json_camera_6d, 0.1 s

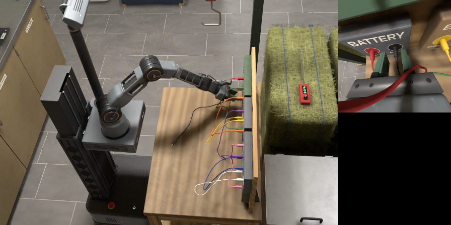R 350 -91 2162, 89 34 29, -11 80 -59, 32. Base. Camera 1812, -10 -60 -79
{"arm": {"position": [0.350, -0.091, 2.162], "rotation": [0.435, -0.497, -0.751, -0.109, 0.799, -0.592], "gripper": 0.032}, "base": [0.000, 0.000, 0.000]}

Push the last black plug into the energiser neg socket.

{"arm": {"position": [0.304, -0.105, 2.162], "rotation": [0.436, -0.497, -0.750, -0.110, 0.798, -0.593], "gripper": 0.032}, "base": [0.000, 0.000, 0.000]}
